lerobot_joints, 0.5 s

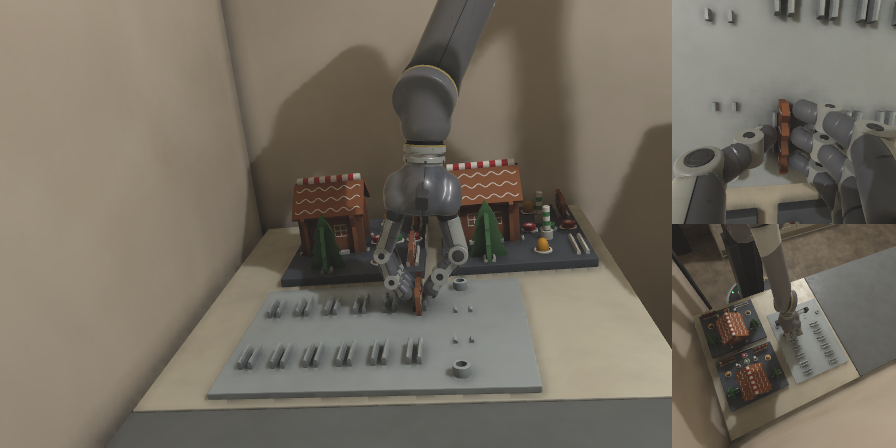R joints 20 47 13 105 -8 25 -10, 621 -58 49, 15 12 -98, 98 -14 13, 13, tips 0 -19 176, 30 17 178, 0 17 178, -30 17 178. Torso joints 883. Base. Camera 650 856 446, 9 -95 -30, -99 -5 -13
{"j1.pos": 20.2, "j2.pos": 47.1, "j3.pos": 12.6, "j4.pos": 105.3, "j5.pos": -7.5, "j6.pos": 25.0, "j7.pos": -9.6, "grip.pos": 9, "thumb_x.pos": 0.0, "thumb_y.pos": -19.4, "thumb_z.pos": 175.9, "index_x.pos": 30.3, "index_y.pos": 17.1, "index_z.pos": 177.9, "middle_x.pos": 0.0, "middle_y.pos": 17.0, "middle_z.pos": 178.0, "ring_x.pos": -30.3, "ring_y.pos": 16.9, "ring_z.pos": 177.9, "t1.pos": 883.3, "forward.pos": 0.0, "left.pos": 0.0, "turn_left.pos": 0.0}

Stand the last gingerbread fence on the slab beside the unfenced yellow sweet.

{"j1.pos": 20.2, "j2.pos": 47.1, "j3.pos": 12.6, "j4.pos": 105.3, "j5.pos": -7.5, "j6.pos": 25.0, "j7.pos": -9.7, "grip.pos": 0, "thumb_x.pos": 0.0, "thumb_y.pos": -13.8, "thumb_z.pos": 175.5, "index_x.pos": 30.3, "index_y.pos": 9.9, "index_z.pos": 178.1, "middle_x.pos": 0.0, "middle_y.pos": 9.8, "middle_z.pos": 178.2, "ring_x.pos": -30.3, "ring_y.pos": 9.7, "ring_z.pos": 178.1, "t1.pos": 883.4, "forward.pos": 0.0, "left.pos": 0.0, "turn_left.pos": 0.0}
